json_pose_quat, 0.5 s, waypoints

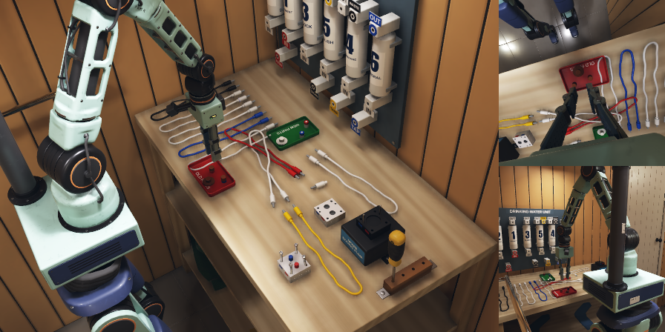R 386 120 957, 0 0 -100, 1 100 0, 24. Base. Camera -32 -977 2037, 31 64 -70, 86 -50 -9
{"arm": {"position": [0.386, 0.120, 0.957], "rotation": [0.002, 0.006, 1.000, -0.002], "gripper": 0.024}, "base": [0.000, 0.000, 0.000]}

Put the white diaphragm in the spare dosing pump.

{"arm": {"position": [0.581, 0.138, 0.925], "rotation": [-0.001, 0.005, 1.000, -0.001], "gripper": 0.026}}
